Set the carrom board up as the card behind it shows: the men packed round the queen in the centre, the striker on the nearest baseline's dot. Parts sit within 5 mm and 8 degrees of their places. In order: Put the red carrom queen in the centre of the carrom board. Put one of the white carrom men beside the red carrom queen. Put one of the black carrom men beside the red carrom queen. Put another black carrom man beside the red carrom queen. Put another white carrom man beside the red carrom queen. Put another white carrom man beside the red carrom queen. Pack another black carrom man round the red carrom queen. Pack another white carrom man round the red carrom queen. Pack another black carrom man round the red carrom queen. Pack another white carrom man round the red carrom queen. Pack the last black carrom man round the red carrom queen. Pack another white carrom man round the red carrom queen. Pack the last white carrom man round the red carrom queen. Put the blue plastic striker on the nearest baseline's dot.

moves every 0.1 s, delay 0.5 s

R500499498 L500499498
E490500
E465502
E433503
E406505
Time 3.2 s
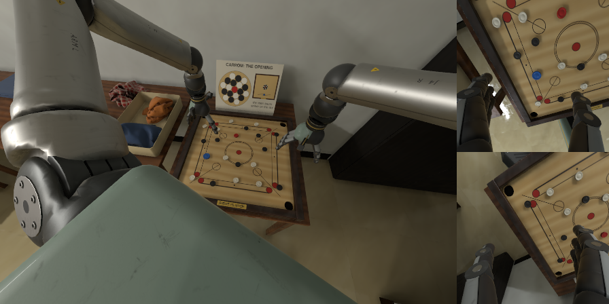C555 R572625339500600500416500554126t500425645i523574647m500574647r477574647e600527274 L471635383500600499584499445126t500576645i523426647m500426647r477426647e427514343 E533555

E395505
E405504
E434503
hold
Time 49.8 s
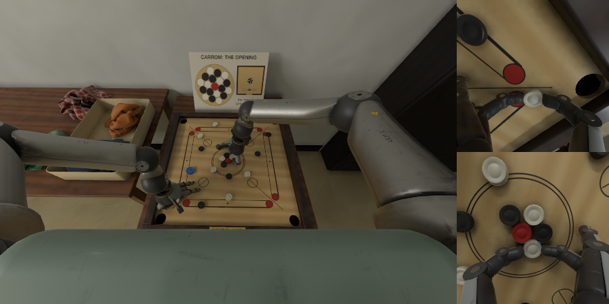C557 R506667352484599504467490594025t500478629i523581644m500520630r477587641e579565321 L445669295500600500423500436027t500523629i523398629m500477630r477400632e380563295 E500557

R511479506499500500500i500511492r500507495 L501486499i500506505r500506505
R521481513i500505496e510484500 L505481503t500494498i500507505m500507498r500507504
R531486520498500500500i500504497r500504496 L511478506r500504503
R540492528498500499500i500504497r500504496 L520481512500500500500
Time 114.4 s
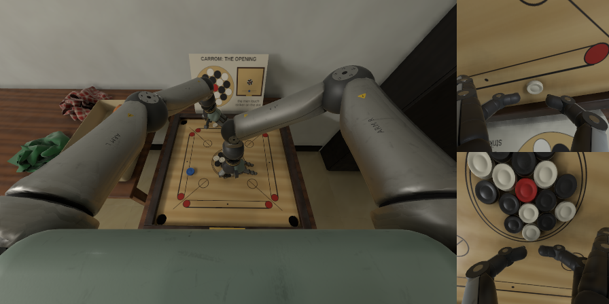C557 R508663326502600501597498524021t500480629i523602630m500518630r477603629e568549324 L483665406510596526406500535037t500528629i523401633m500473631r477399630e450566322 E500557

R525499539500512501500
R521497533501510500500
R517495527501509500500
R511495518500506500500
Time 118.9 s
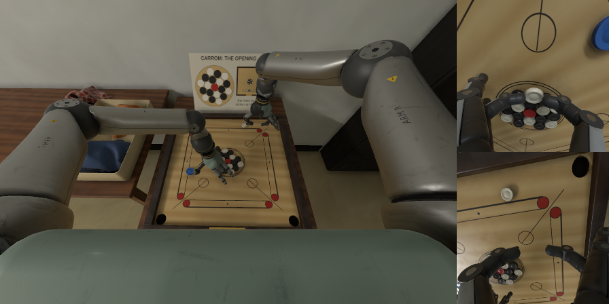C557 R538642384500600500600500491037t500472629i523601630m500526630r477603629e572540323 L488663331516599504430508571024t500523629i523420644m500481631r477420644e409567315 E500557

hold
hold
hold
hold
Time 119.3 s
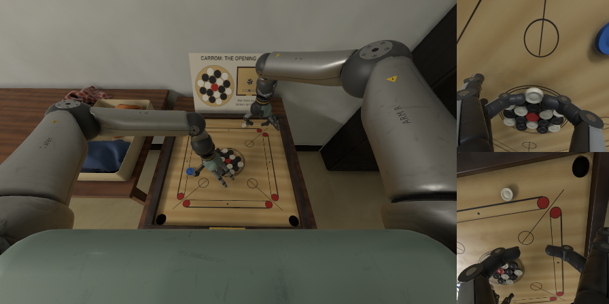C557 R538642384500600500600500491037t500472629i523601630m500526630r477603629e572540323 L488664330516599503430509571024t500523629i523414641m500481631r477414641e409567315 E500557

L501500501
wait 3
R499500500501501500500 L501504501
R498502502 L503508503
R497505505502500500500 L503509503
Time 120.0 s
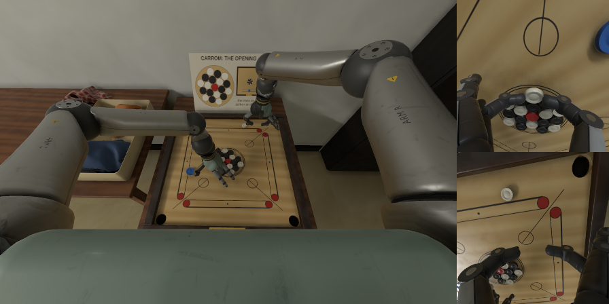C557 R538642384500600500600500491037t500472629i523601630m500526630r477603629e572540323 L488664331516599503430509571024t500523629i523413640m500481631r477413640e409567315 E500557

R496508508504500500500 L502507502t500498499m500504498r500499500
R494510511505500500500 L501505500t500499500m500501500
R492512512505500499500 L500502499t500501500m500499500r500501500
R491513514506500499500 L500501499r500501500
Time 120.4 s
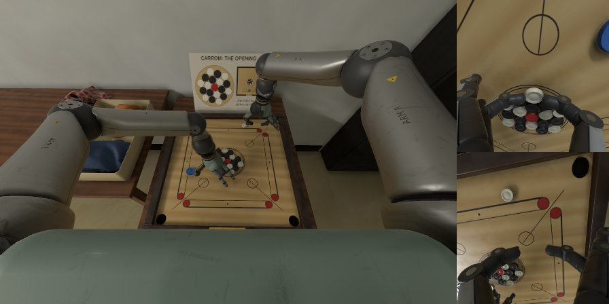C557 R537643385500600501600500490037t500472629i523601630m500526630r477603629e571541323 L489666332516599503430509571024t500523629i523413640m500481631r477413640e410568315 E500557

R491513514506500500500 Lt500502500m500498500
R492513514506500500500 Lt500503500i500496497m500496500r500495497
R492513514506500499500 L499499498t500505500m500494500
R492513514506500499500 L495499494i500492495m500494500r500492495
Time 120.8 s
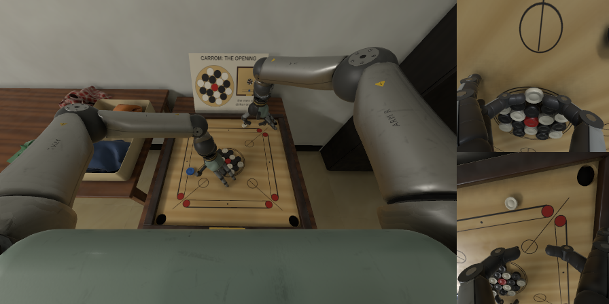C557 R535647390500600507600500490037t500472629i523601630m500526630r477603629e567545324 L489669332516599503430509571024t500523629i523413640m500481631r477412640e411570315 E500557

R492513514506500500500e483522499 L490499490501500501500t500496500i500487491m500503500r500487491
R492512514506500500500e482523498 L490501489502500502500t500492500
R493513513506500500500 L492503491503500503500m500506499
R493511511505500499500 L495502494m500506500
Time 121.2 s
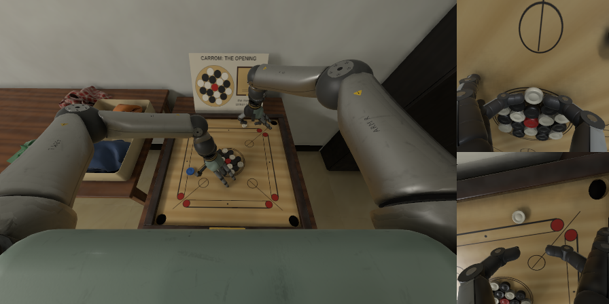C557 R531653397501599515600500490037t500472629i523601630m500526630r477603629e561550324 L489669332516599503430509571030t500526629i523410638m500478631r477410638e411570315 E500557

R495508509504500499500 L498500497m500505500
R496505506503500500500 L500500500
R499503503502500500500 L502500501t500498500
L506499504t500501500m500502499
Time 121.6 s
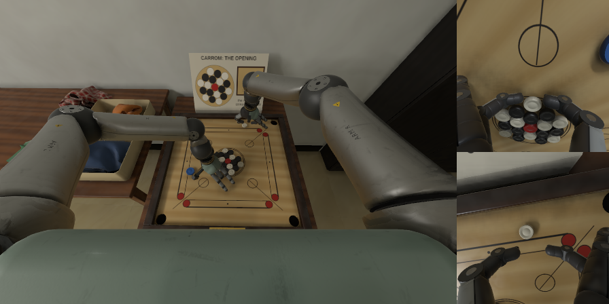C557 R527659404502597523600501491037t500472629i523601630m500526630r477603629e554558323 L485669329513599506430505571024t500522629i523397629m500480631r477398629e409570314 E500557

R500499498501500500500 L509499507t500499499i500502501m500505498r500501501e510497505
L508499506t500497498i500505504m500508496r500504504
L505499503t500495497i500506505m500507496r500508506
Lt500498501i500498498m500496502r500498498
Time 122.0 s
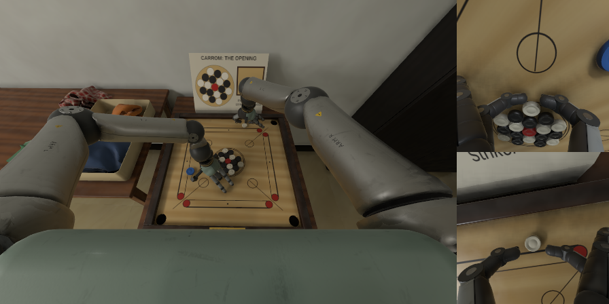C557 R526662408502596527600500491037t500472629i523601630m500526630r477603629e548563322 L485670328513599506430504571017t500519629i523397629m500485631r477398630e409570314 E500557

L500498500m500494503
L498492498i500496496
L496485496t500501501i500498498m500497501
L493480496500499501500t500505500m500495500
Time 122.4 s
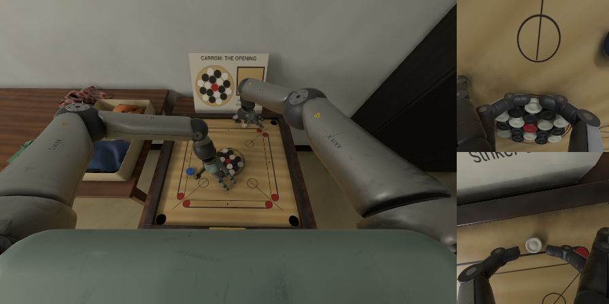C557 R525663408502596528600500491037t500472629i523601630m500526630r477603629e548563322 L488670331513599506430505571008t500517627i523401632m500491628r477402633e411570315 E500557

L489478498500497501500t500508500m500492500
L481481499499495502500t500511500m500489500
L471486500498493504500t500512500m500488500
L461494500497490505500t500511501m500490500
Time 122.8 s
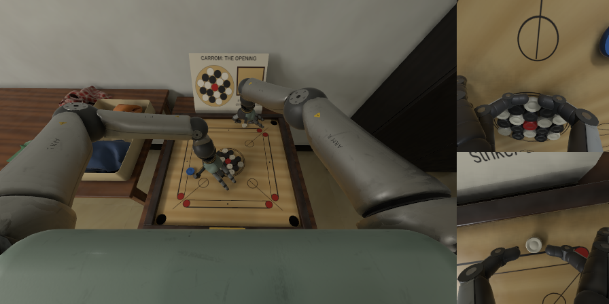C557 R525663408502596528600500491037t500472629i523601630m500526630r477603629e548563322 L487667330513599506430505571013t500516629i523398629m500486630r477398629e410568315 E500557

L455501500496488505500
L458509500496490505500e480498489
L466513500497492504500t500502500e487500492
R502499498 L477510500498494503500
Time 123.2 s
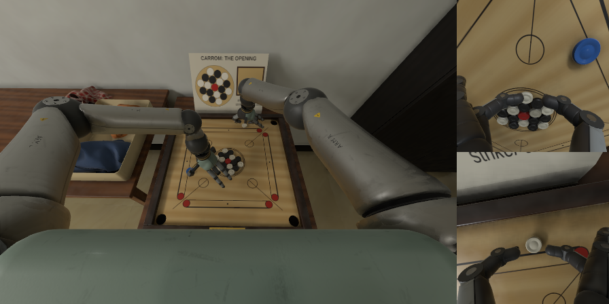C557 R525663408502596528600500491037t500472629i523601630m500526630r477603629e548563322 L478659330509599506425503566033t500526629i523398629m500475631r477397629e404563314 E500557

L487506499499496502500
L494503499
hold
hold
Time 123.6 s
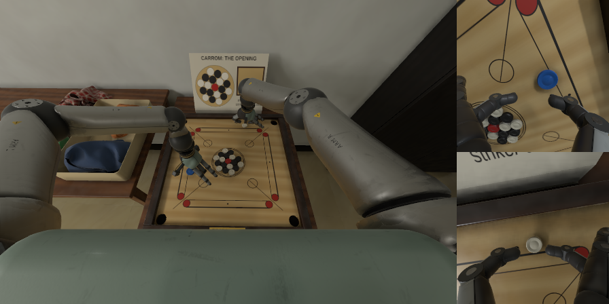C557 R525662408502596528600500491037t500472629i523601630m500526630r477603629e549563322 L460662331502600501416501554047t500533629i523398629m500469631r477397629e395562309 E500557

hold
hold
hold
hold
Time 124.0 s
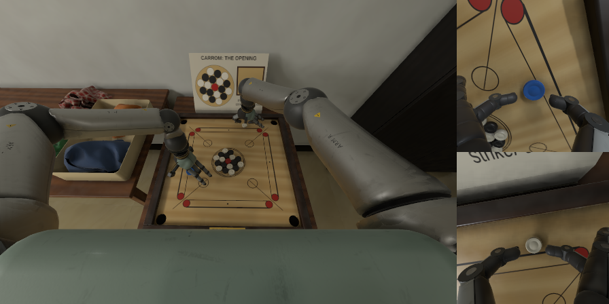C557 R525662408502596528600500491037t500472629i523601630m500526630r477603629e549563322 L456664331500600500414500551047t500534629i523398629m500469631r477397629e394562307 E500557

R502498496
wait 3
R503506497
R504513496
R503514497
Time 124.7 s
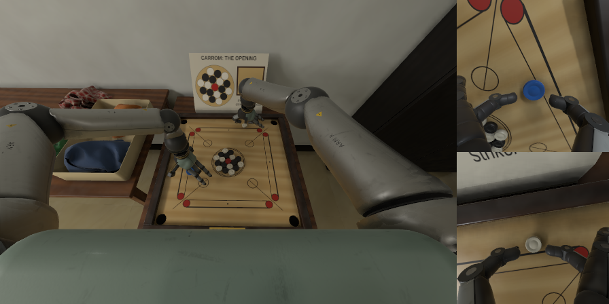C557 R526662407502596528600500491037t500472629i523601630m500526630r477603629e550563322 L456664331500600500414500551047t500534629i523398629m500469631r477397629e394562307 E500557

R501509498t500503500m500499500
R501504498500500500500t500506500m500495500
R502502497m500492500
R501501497t500507500
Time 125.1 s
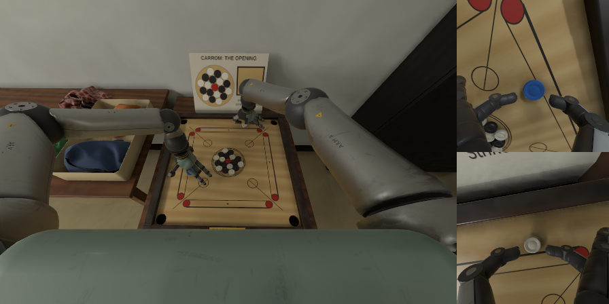C557 R526665407503596528600500491037t500472629i523601630m500526630r477603629e549565322 L456664331500600500414500551047t500534629i523398629m500469631r477397629e394562307 E500557

Rt500502500m500495500
Rt500498500m500499499
Rt500499499i500499500m500495498r500497503
Ri500497503r500494505
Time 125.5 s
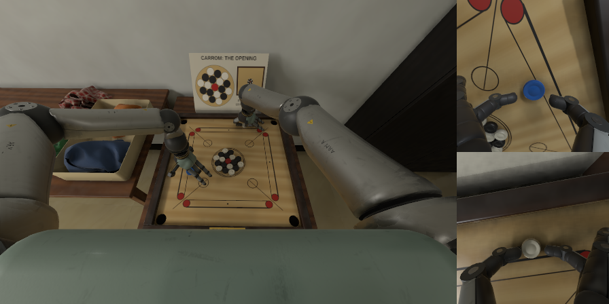C557 R527668407503596528600500491029t500476629i523601630m500523630r477604628e546568321 L456664331500600500414500551047t500534629i523398629m500469631r477397629e394562307 E500557

R501498497t500503499i500496503m500494498r500493506
R501492497i500497502
R501485497t500504499i500498502m500496499r500494505
R501479493499503501500t500505498i500494504m500495498r500494505
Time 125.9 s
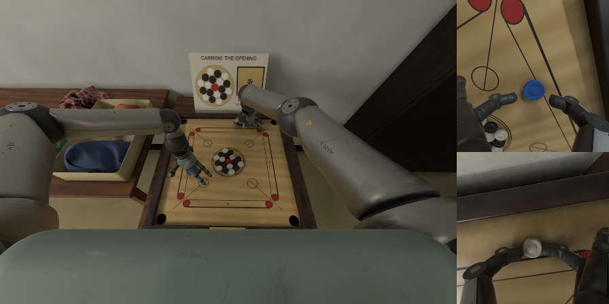C557 R526668407503596528600500491026t500476629i523601631m500520630r477604628e546569321 L456664331500600500414500551047t500534629i523398629m500469631r477397629e394562308 E500557

R500477486499506500500i500493505r500494505
R496480475498509499500t500503499m500496499r500493505
R493483464497514499500i500496503r500496503
R490490454495519499500i500498501r500499500
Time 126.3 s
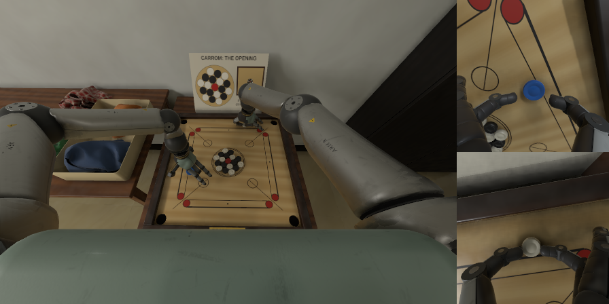C557 R526665407503596528600500491024t500476629i523596635m500518630r477598633e549565322 L456664331500600500414500551047t500534629i523398629m500469631r477397629e394562307 E500557

R488497446494523499500t500504499m500495498r500499501
R488500443494524499500t500504498i500498501m500494497r500497502
R488502443494524499500i500496502m500493497r500495503
R490509450494522500500t500505498i500494503m500492497r500497502e498509499
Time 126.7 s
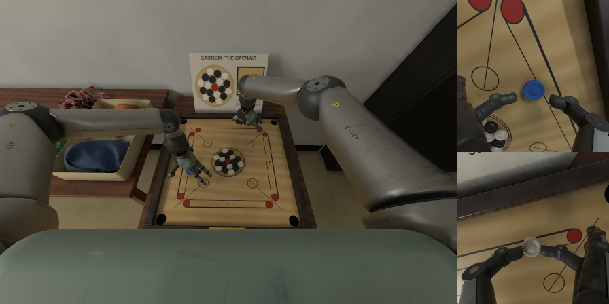C557 R524657397507597524597499476024t500477629i523589639m500519631r477591638e558555324 L456664331500600500414500551047t500534629i523398629m500469631r477397629e394562307 E500557

R492517458494518500500i500494503m500491496r500497502e493510499
R495515472496512500500i500494503r500496502e494510499
R496509482498507500500r500498501e496507499
R499503491499503500500i500497502m500493497r500498501
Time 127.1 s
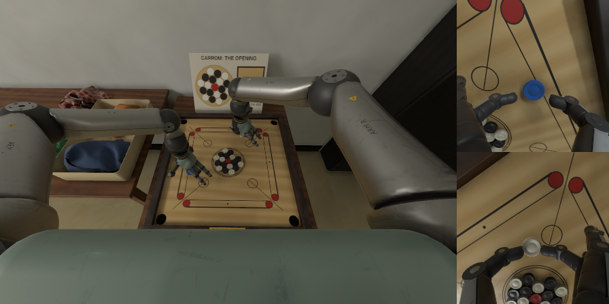C557 R519657374514598513583495445024t500477629i523587641m500519631r477589640e561554324 L456664331500600500414500551047t500534629i523398629m500469631r477397629e394562307 E500557

Rt500503498i500499500m500496498r500498501
Ri500503498r500500499
Ri500506497r500502499
R501500499i500507496r500503498
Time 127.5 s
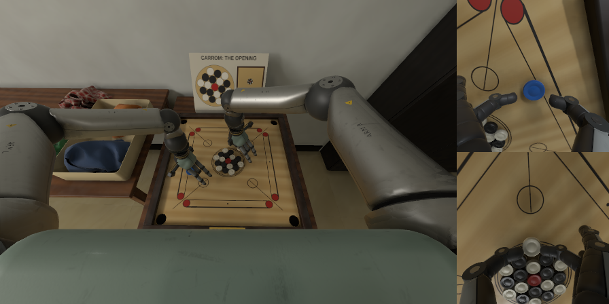C557 R516662360516599505571492430024t500477629i523580644m500518631r477584642e560558324 L456664331500600500414500551047t500534629i523398629m500469631r477397629e394562307 E500557

Ri500506497r500503498
hold
hold
hold
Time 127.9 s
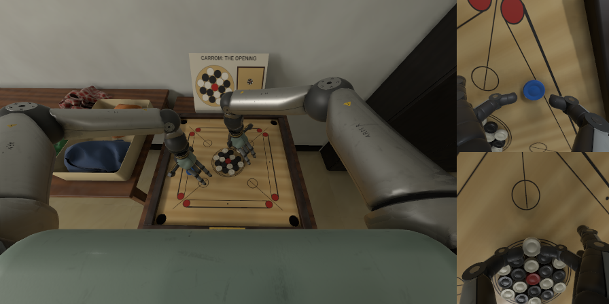C557 R516663360516599504570491429024t500477629i523581643m500519631r477584642e560558324 L456664331500600500414500551047t500534629i523398629m500469631r477397629e394562307 E500557

hold
R500499500
hold
R501499500
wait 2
